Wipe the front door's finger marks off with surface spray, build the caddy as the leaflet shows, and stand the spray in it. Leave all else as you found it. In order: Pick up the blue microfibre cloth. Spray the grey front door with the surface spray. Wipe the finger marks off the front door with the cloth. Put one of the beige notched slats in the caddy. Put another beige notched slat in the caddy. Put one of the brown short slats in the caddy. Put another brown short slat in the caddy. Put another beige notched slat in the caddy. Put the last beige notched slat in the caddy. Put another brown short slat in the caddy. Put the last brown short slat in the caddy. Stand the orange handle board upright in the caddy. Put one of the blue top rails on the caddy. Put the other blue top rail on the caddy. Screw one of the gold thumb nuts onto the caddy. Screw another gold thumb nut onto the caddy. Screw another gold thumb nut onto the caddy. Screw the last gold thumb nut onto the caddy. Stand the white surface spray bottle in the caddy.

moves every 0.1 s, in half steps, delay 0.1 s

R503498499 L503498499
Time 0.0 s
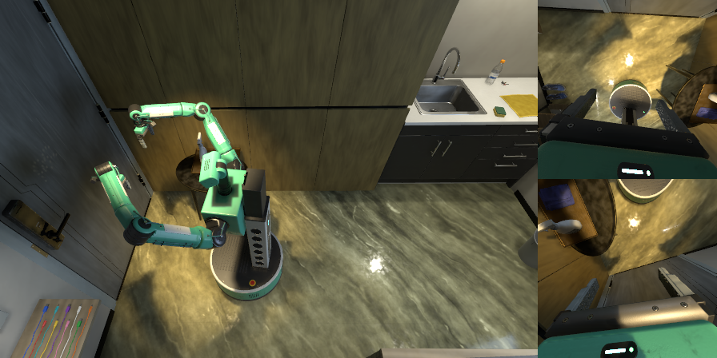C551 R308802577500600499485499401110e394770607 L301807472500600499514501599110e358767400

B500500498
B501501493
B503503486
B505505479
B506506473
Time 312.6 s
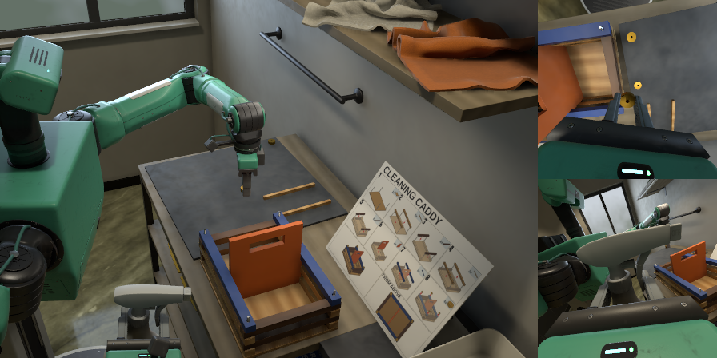C535 R452677408482500598597517518051e375666320 L494705534500600500486500599025e453669615

L546434433500480500500e556442431
L549444428500478500500e549432428
L553452426499476498500e545444426
L555470422499476498500
L558486419499476498500
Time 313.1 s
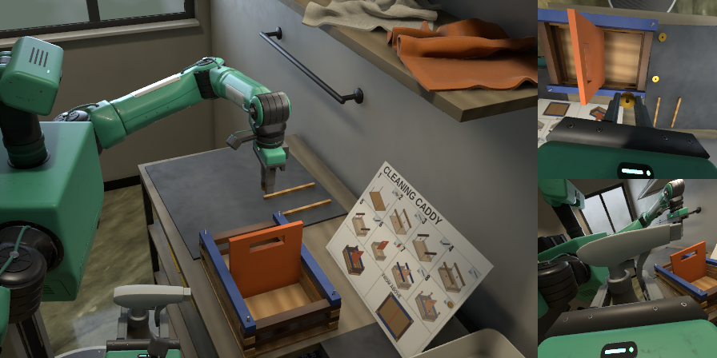C535 R452677408482500598597517518051e375666320 L508692514500600500466500594025e467655595

L560494418499474498500
L558498417499474498500
L558504417499474498500
L558514419499474498500
L554530424500476500500
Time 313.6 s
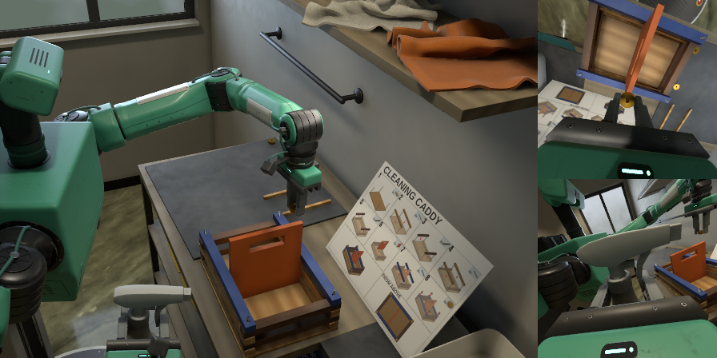C535 R452677408482500598597517518051e375666320 L525692492500600500444500583025e477653570

L551546430500478500500
L549560431500478497500
L547566435500480497500
L543566440499482498500
L539566445499482498500
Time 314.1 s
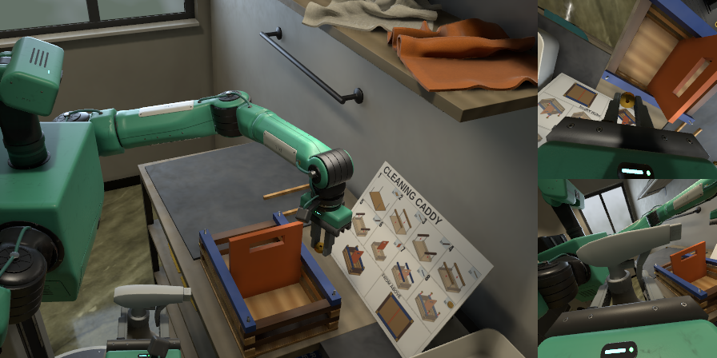C535 R452677408482500598597517518051e375666320 L538708473499600500429499571025e482660547

L530554459500486497500
L521544470502490499500
L514540482500492500500
L509538489500492500500
L505524497499476498500
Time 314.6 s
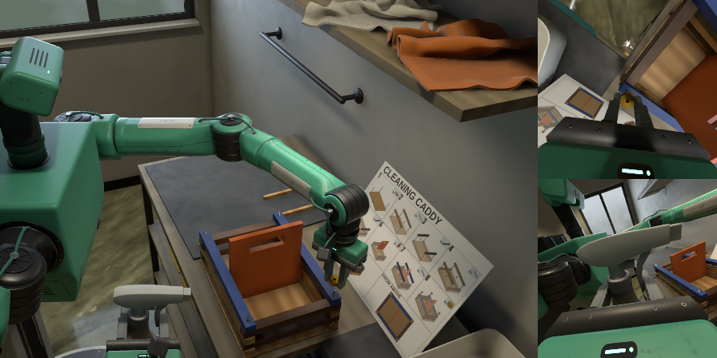C535 R452677408482500598597517518051e375666320 L544720465499600501423499563025e483667534

L498510501499462498500
L497500502500472500500
L497498502500488500500
hold
hold
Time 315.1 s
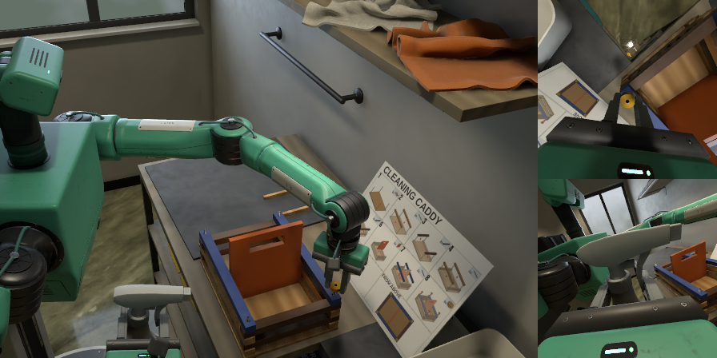C535 R452677408482500598597517518051e375666320 L545722464500600501412500547025e483668534

hold
hold
hold
L498496504
L496496505
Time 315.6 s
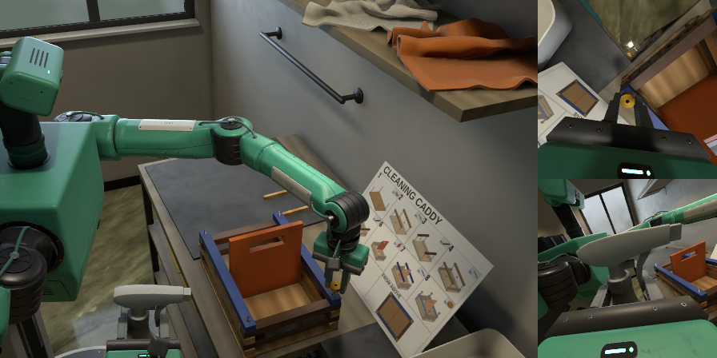C535 R452677408482500598597517518051e375666320 L545722465500600501412500548025e483668534

hold
hold
hold
L498500504
L499502508501500502500
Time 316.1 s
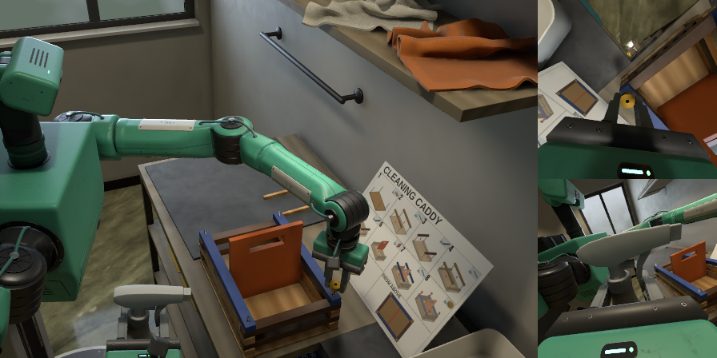C535 R452677408482500598597517518051e375666320 L544722465500600501412500548025e483668535

L499502508
L496504505
L497504502
L497504502
L497504502
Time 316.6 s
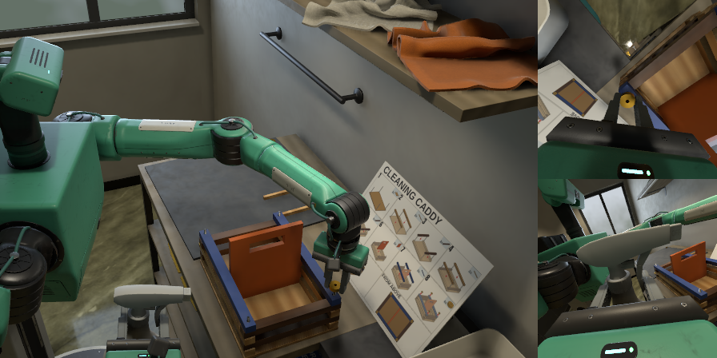C535 R452677408482500598597517518051e375666320 L544723466499600502412498548025e483669535

L497504502
L498502501
L497504502
hold
hold
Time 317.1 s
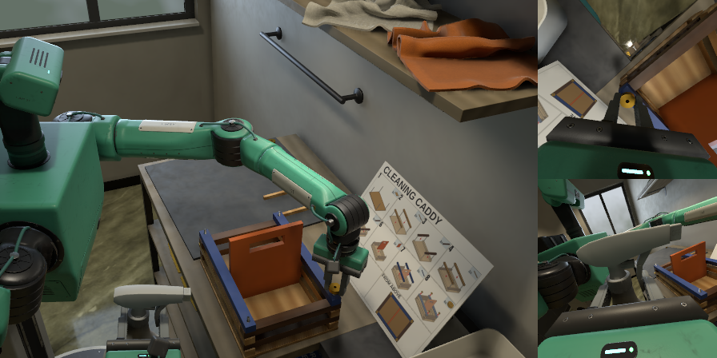C535 R452677408482500598597517518051e375666320 L545725466499600502412499548025e483669535

hold
L497500502
L497504502
L497508502499520498500
L497502502499558498500
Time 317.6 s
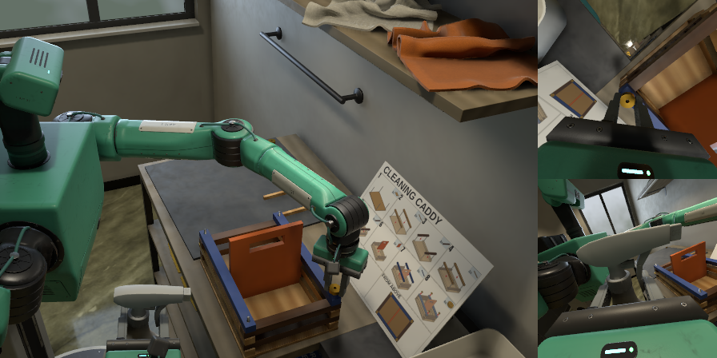C535 R452677408482500598597517518051e375666320 L545726466500600501415499552025e483670535

L498498504500586500500
L495496503501596502500
L495498503500596500500
L495498503500596500500
L496500505501596502500
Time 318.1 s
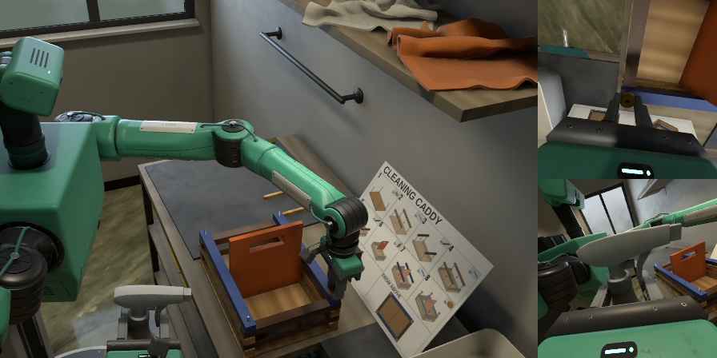C535 R452677408482500598597517518051e375666320 L545726465500600501482499598025e483670535

L495502506501596502500
L495502506500598500500
L495500506501598502500
L495502506501596502500
L495500506501596502500
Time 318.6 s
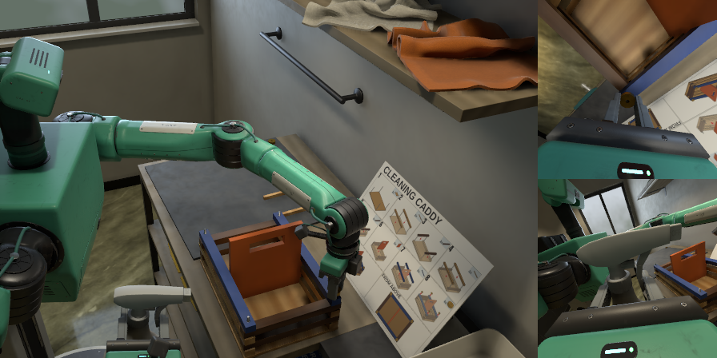C535 R452677408482500598597517518051e375666320 L545726465500600501565499576025e483671535

L496500508501596502500
L496502508501596502500
L496502508501594502500
L497502510501594502500
L497502510501596502500
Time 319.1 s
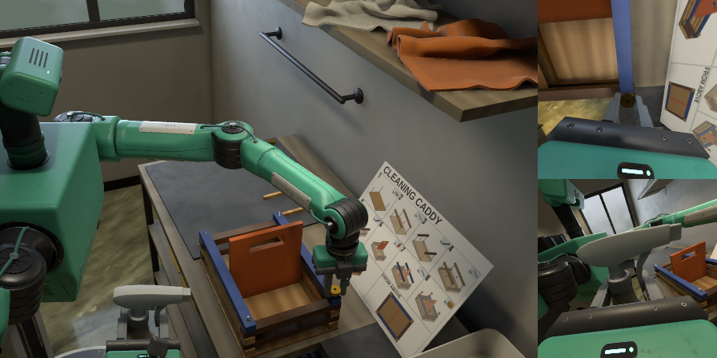C535 R452677408482500598597517518051e375666320 L544726465500600501600500499025e483671535

L497502510501598502500
L499502508501596502500
L499500508501594502500
L499502508501594502500
L499502508501596502500
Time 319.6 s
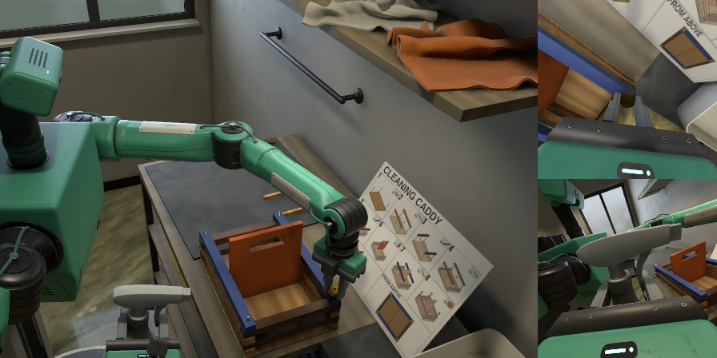C535 R452677408482500598597517518051e375666320 L544726465500600501562501422025e483672535

L500502507501596502500
L500500507501596502500
L500500507500596500500
L500502507500596500500
L500502507500594500500
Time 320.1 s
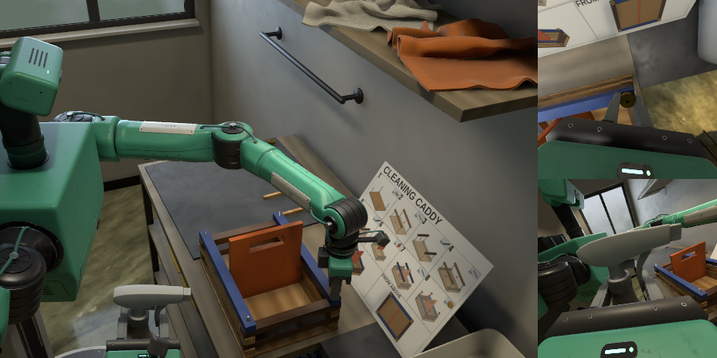C535 R452677408482500598597517518051e375666320 L544726465499600501478501402025e483672535

L502500506500590500500
L501500504500560500500
L501500504500524500500
hold
hold
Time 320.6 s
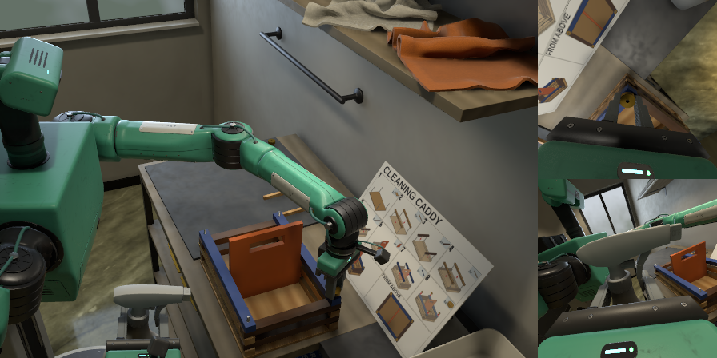C535 R452677408482500598597517518051e375666320 L544726466500600502439501421025e483672535

L498498501500500500500
hold
hold
hold
hold
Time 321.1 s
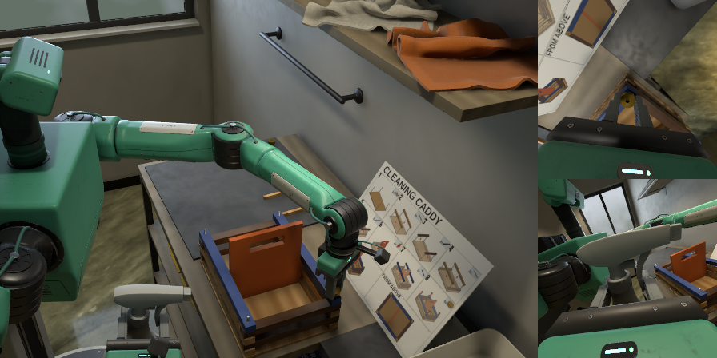C535 R452677408482500598597517518051e375666320 L544726466500600502438501421025e483672535

hold
hold
hold
hold
L497498502500500500512
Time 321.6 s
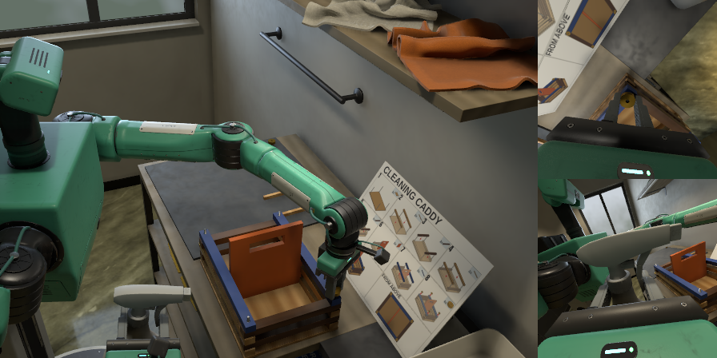C535 R452677408482500598597517518051e375666320 L544726466500600502438501421025e483672535

hold
hold
hold
L498496501500474500500
L500496503500430500500
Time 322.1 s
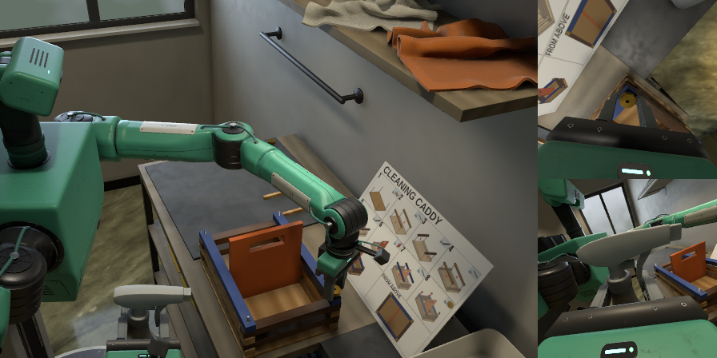C535 R452677408482500598597517518051e375666320 L544726465499600502444501417037e483672535

L501496504502400499500
L499496506502390499500
L497494502500390500500
L497496502499390498500
L497496502499388498500
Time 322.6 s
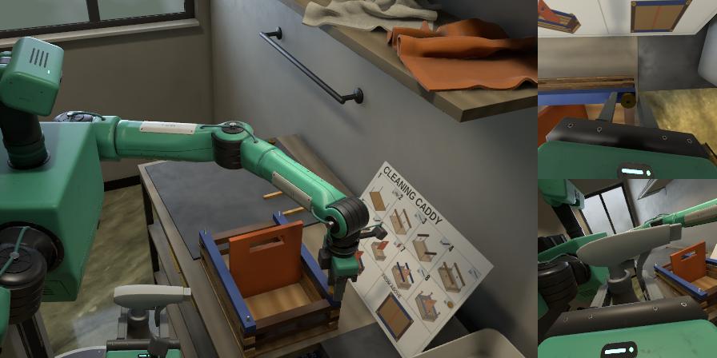C535 R452677408482500598597517518051e375666320 L544726466499600502537502407037e483671535

L497498502500388500500
L498498501500388500500
L498498501502388499500
L497498502502388499500
L497498502500388500500
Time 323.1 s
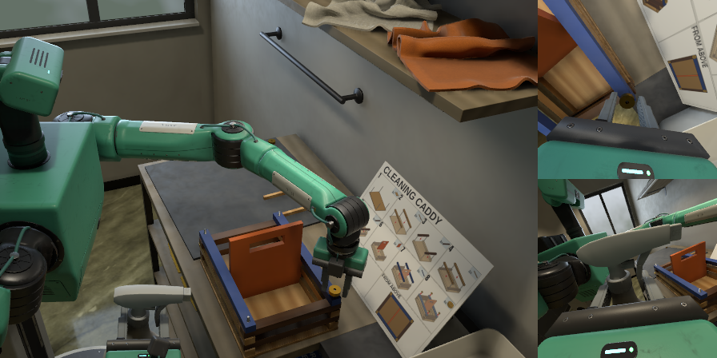C535 R452677408482500598597517518051e375666320 L544726466499600502599501485037e483671535

L497498502499390498500
L497498502500390497500
L497498502502390499500
L498498501500388500500
L498498501500388500500
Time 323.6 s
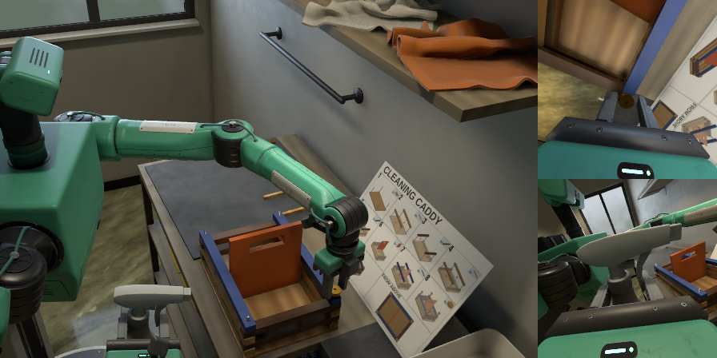C535 R452677408482500598597517518051e375666320 L545726466499600501565499576037e483670535

L497496502500388500500
L497496502502388499500
L497498502502388499500
L497498502502388499500
L497498502500390500500
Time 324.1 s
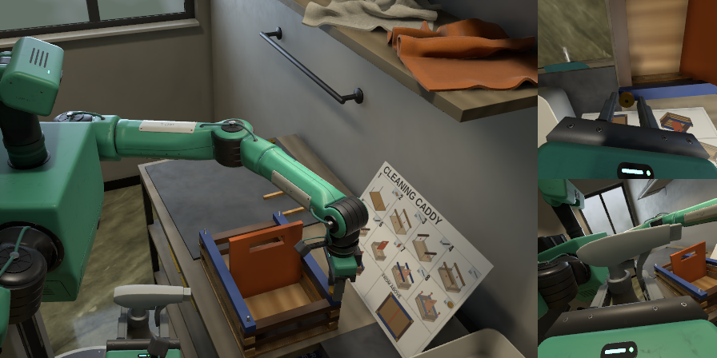C535 R452677408482500598597517518051e375666320 L544726466500600502467498595037e483670535

L497498502499390498500
L498498504500390497500
L498496501502388499500
L498496501500386500500
L497498502500388500500
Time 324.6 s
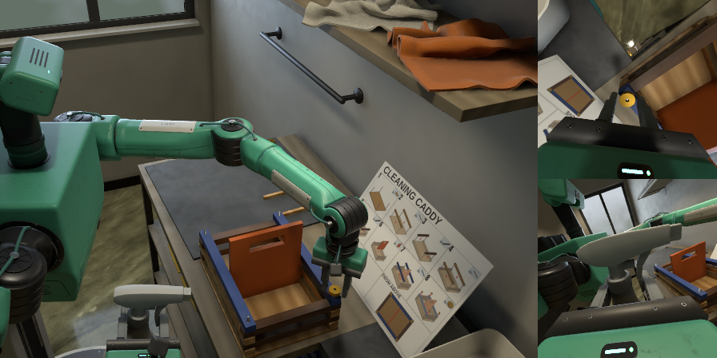C535 R452677408482500598597517518051e375666320 L545726466500600502402499521037e483669535

L498498504500388500500
L497498502500414500500
L497498502500456500500
hold
hold
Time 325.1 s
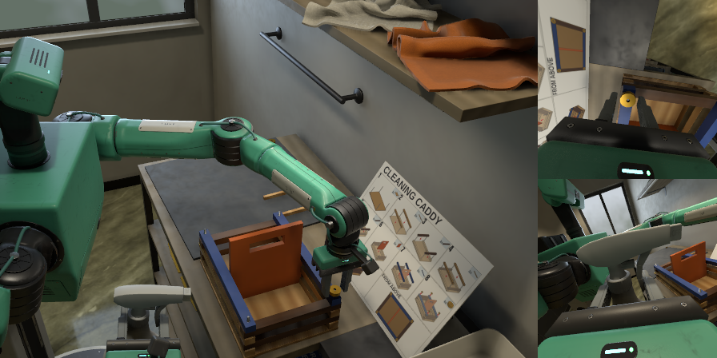C535 R452677408482500598597517518051e375666320 L544726466499600502407500462037e483669535

L497498502500500500463
hold
hold
hold
hold
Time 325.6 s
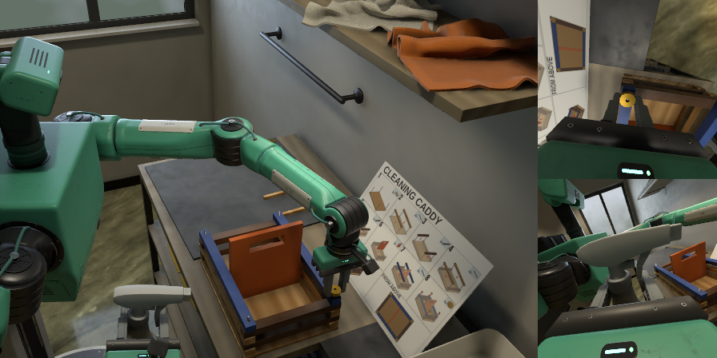C535 R452677408482500598597517518051e375666320 L544726466499600502408500462027e483669535

hold
L498498501499546498500
L498498501499592498500
L498498501499610498500
L498498501498612501500
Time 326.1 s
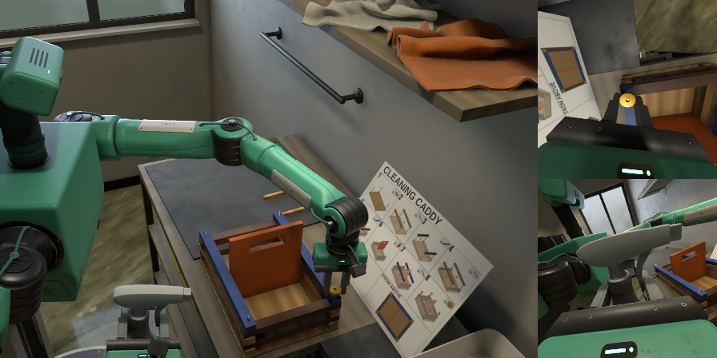C535 R452677408482500598597517518051e375666320 L545726466500600502401500514027e483669535

L497498502498612501500
L497498502500610500500
L496498501500612500500
L494498502498612501500
L494498502498612501500
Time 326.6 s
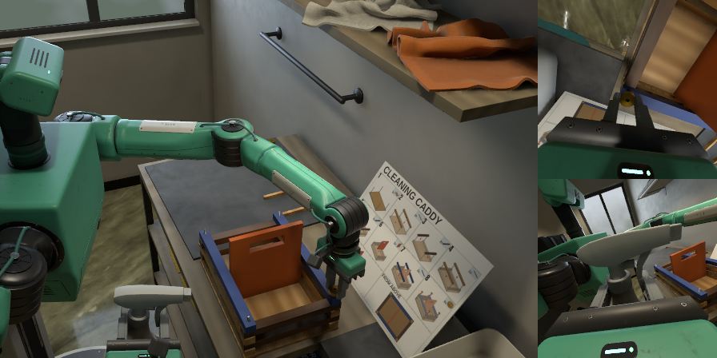C535 R452677408482500598597517518051e375666320 L545726466500600501460499592027e483670535

L493498505498614501500
L493498505498612501500
L493498505500612503500
L493498505501610502500
L495498506500612500500
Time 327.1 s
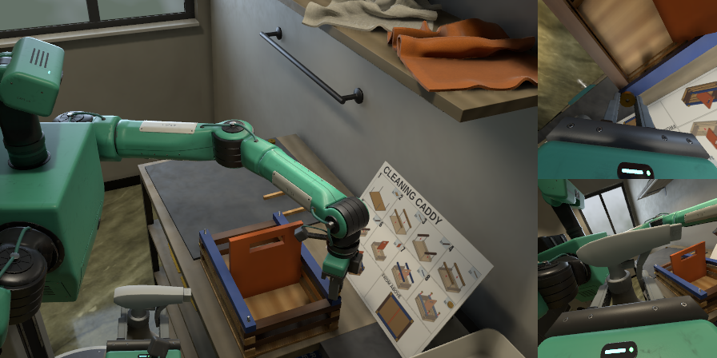C535 R452677408482500598597517518051e375666320 L545726465500600501559499581027e483670535

L495498506500612503500
L496498508501612502500
L496498508501612502500
L496498508501612502500
L496498508500610500500
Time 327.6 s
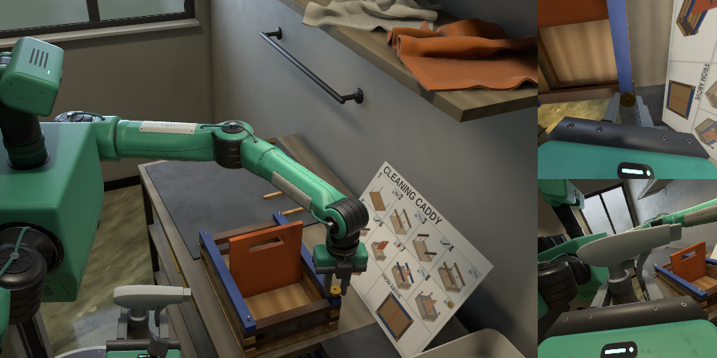C535 R452677408482500598597517518051e375666320 L544726465500600501600500492027e483671535

L497498510501612502500
L499498508501612502500
L499498508501610502500
L499498508500610500500
L500498507500612500500
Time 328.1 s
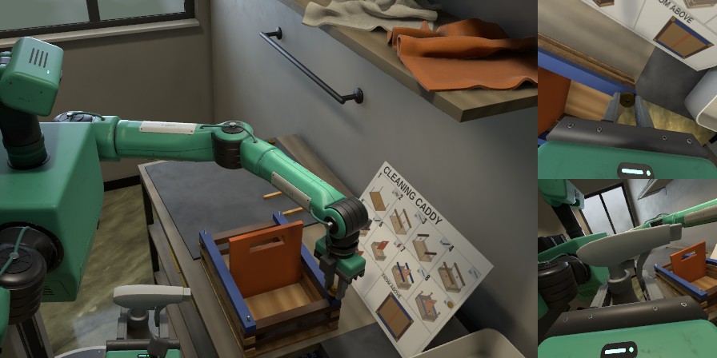C535 R452677408482500598597517518051e375666320 L544726465500600502545501410026e483671535

L499498506500612500500
L496498505501612502500
L496498505501612502500
L496498505500606500512
L496498505500566500500
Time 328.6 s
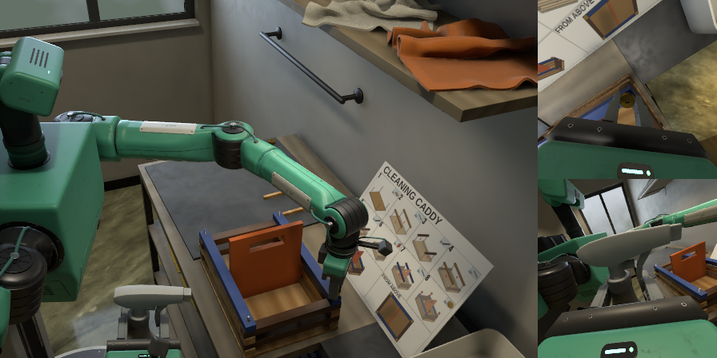C535 R452677408482500598597517518051e375666320 L545726466500600501448501415037e483671535

hold
L497498502
L497498502500492500500
L497496502500454500500
L497496502500412500500
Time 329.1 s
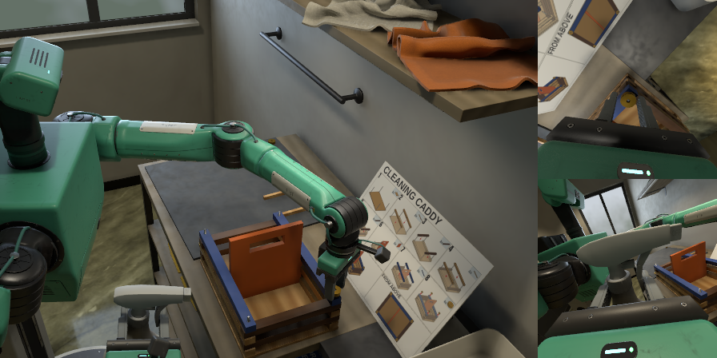C535 R452677408482500598597517518051e375666320 L544726466500600501450501414037e483671535

L498496501502392499500
L498498501502388499500
L496498501500388500500
L497498502500388500500
L498498504500390500500
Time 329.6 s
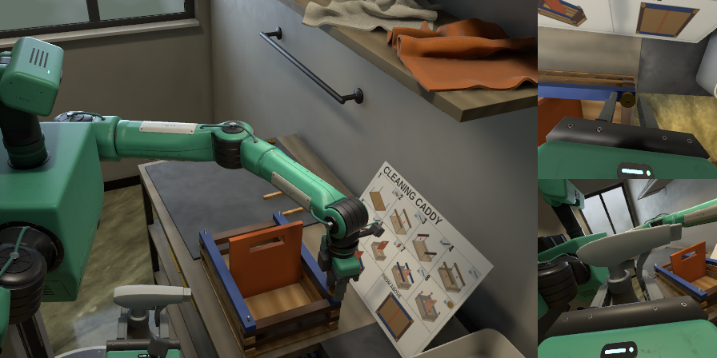C535 R452677408482500598597517518051e375666320 L544726466499600502547502412037e483671534

L497498502499388498500
L497498502500388497500
L497496502502390499500
L498496501500388500500
L498498501499388498500
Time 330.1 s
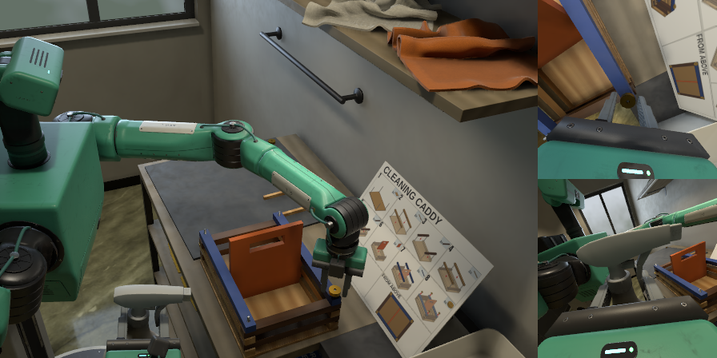C535 R452677408482500598597517518051e375666320 L544726466499600502600501494037e483671535

L497498502499388498500
L498498504500388500500
L497498502500388500500
L496498501502388499500
L497498502502388499500
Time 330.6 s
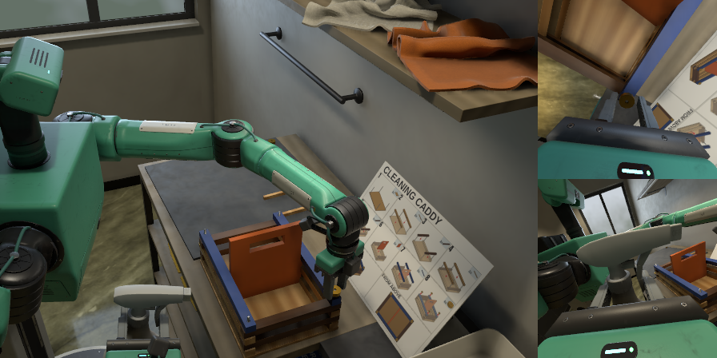C535 R452677408482500598597517518051e375666320 L544726466499600501557499582037e483670535

L497498502500388500500
L498498501500388500500
L498496501500388500500
L497496502502388499500
L498498504502388499500
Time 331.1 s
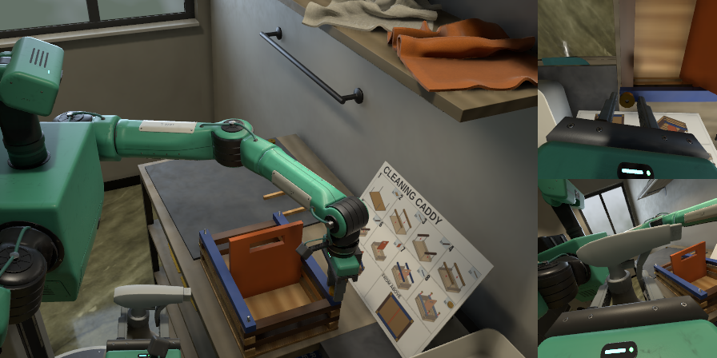C535 R452677408482500598597517518051e375666320 L544726466499600501458499591037e483670535

L497498502500388500500
L497498502500388500500
L497496502502390499500
L498496501502388499500
L498498501500390497500
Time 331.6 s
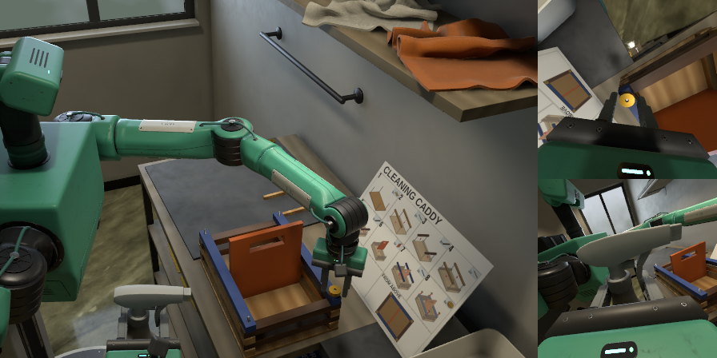C535 R452677408482500598597517518051e375666320 L544726466500600502401499512037e483669535

L497498502499394498500e500506497
L498498504500434500500
hold
L497498502500496500500
L497498502500500500463
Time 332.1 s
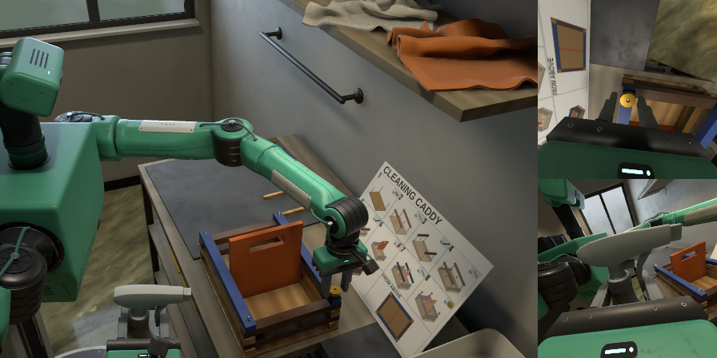C535 R452677408482500598597517518051e375667320 L544726466500600502407501462037e483669535

hold
hold
hold
hold
hold
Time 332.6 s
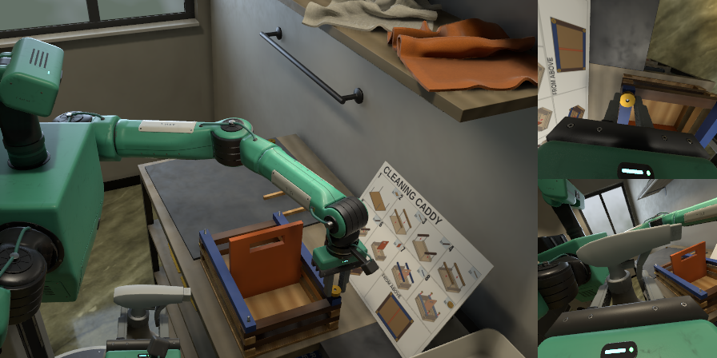C535 R452677408482500598597517518051e375667320 L544726466500600502407500462025e483669535

L497498502498546501500
L498498501498592501500
L497498502498610501500
L497498502498610501500
L496498501498612501500
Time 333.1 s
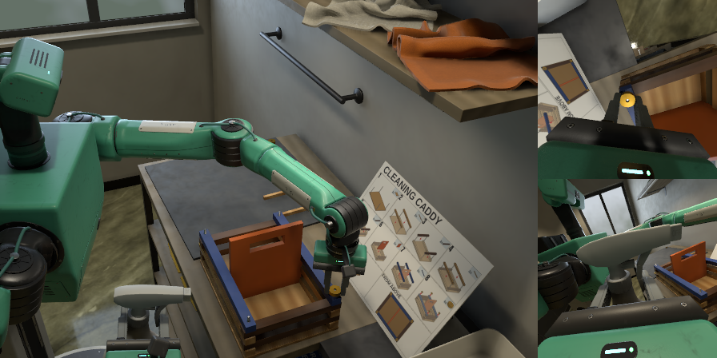C535 R452677408482500598597517518051e375667320 L545726466500600502406500534025e483670535

L496498501498610501500
L494498502500610503500
L494498502500612503500
L494498502500614503500
L492498503500612503500
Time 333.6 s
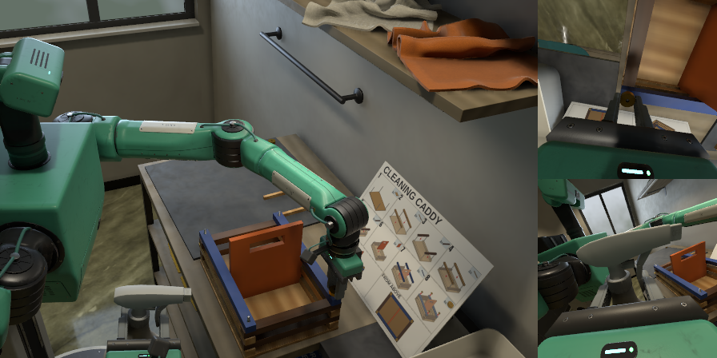C535 R452677408482500598597517518051e375667320 L545726465500600501480499598025e483670535

L493498505500612503500
L493498505500614503500
L493498505500614503500
L493498505501612502500
L495498506501612502500
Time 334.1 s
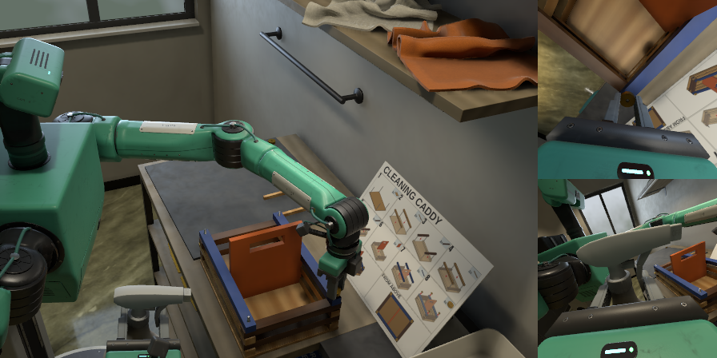C535 R452677408482500598597517518051e375666320 L545726465500600501574499568025e483671535

L495498506501612502500
L495498506501612502500
L495498506501612502500
L496498508501610502500
L496498508501612502500
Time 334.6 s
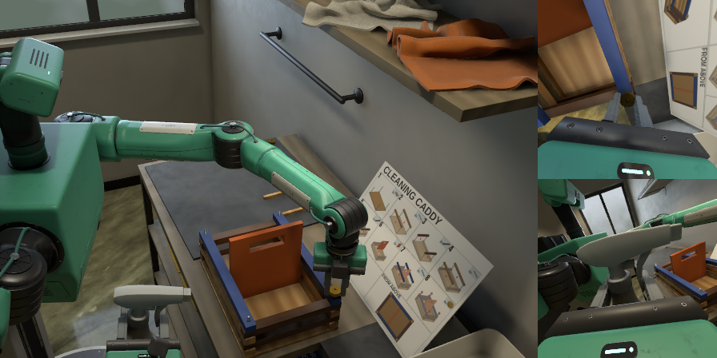C535 R452677408482500598597517518051e375667320 L544726465500600501596500471025e483671535

L497498507501612502500
L497498507501612502500
L497498507501612502500
L499498506501612502500
L499498506501610502500
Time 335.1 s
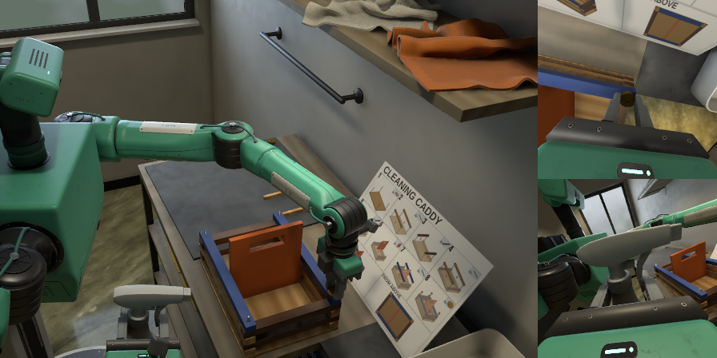C535 R452677408482500598597517518051e375667320 L544726465500600501524501403025e483672535

L499498506500610500500
L499498506500612500500
L499498506500604500512
L500498503500568500500
hold
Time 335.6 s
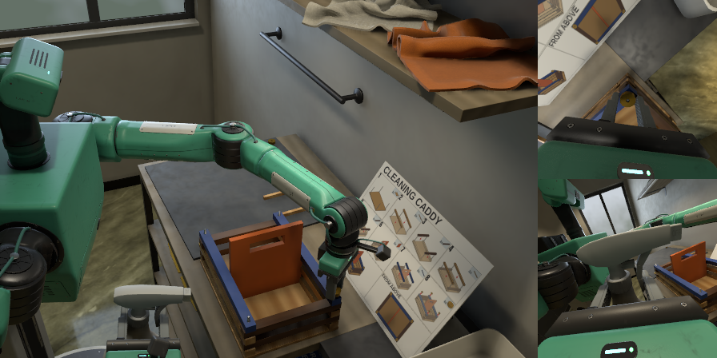C535 R452677408482500598597517518051e375667320 L545726466500600501440501420037e483672535

hold
L497496502500492500500
L497496502500454500500
L497498502502414499500
L497498502502392499500
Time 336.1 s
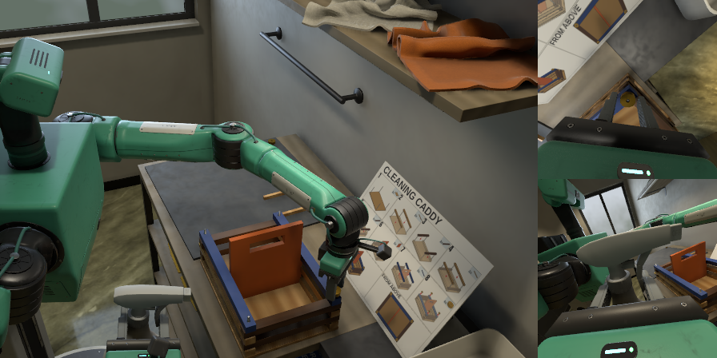C535 R452677408482500598597517518051e375667320 L545726466500600501458501409037e483672535

L497496502500390500500
L497496502499388498500
L497498502500388497500
L497498502500388500500
L497498502500388500500
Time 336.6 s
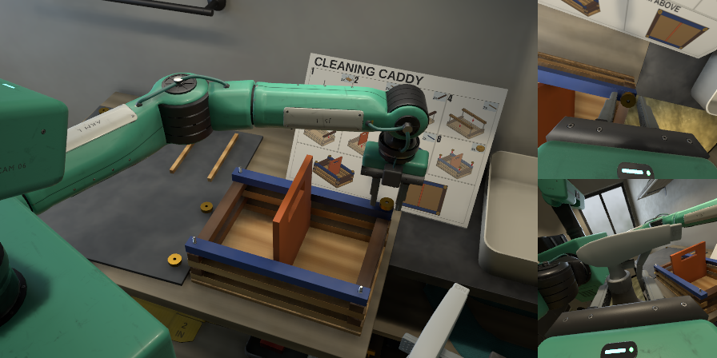C541 R532625320416500555554517582051e543615204 L554674427498600501600502493037e461620430

L496498499500388500500
L498498500502388500500
L498498500502388498500
L496498499500388498500
L496496501500388500500
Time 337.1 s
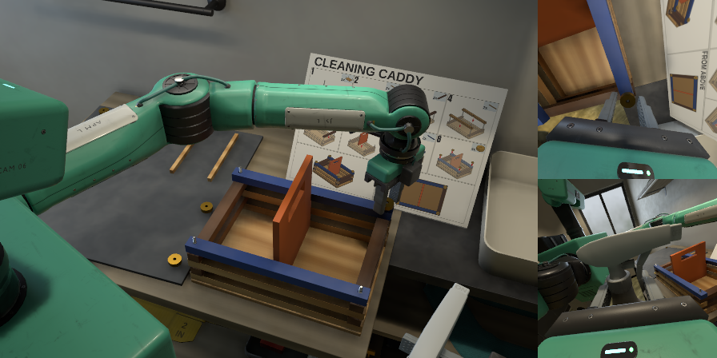C541 R532625320416500555554517582051e543615204 L554674427498600501557500582037e461619430

L496498499500388500500
L496498497502390500500
L496498499502388500500
L498496500500390500500
L498498502500388498500
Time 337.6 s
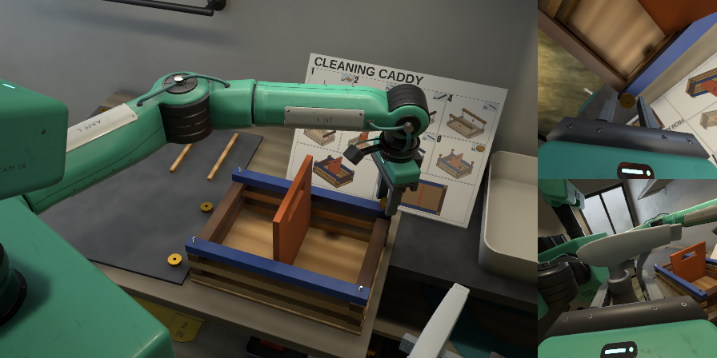C541 R532625320416500555554517582051e543615204 L554674427498600500459499591037e461619430

L496498501502388498500
L496498499502386500500
L496496497500388500500
L496498497500390500500
L496498501500390500500
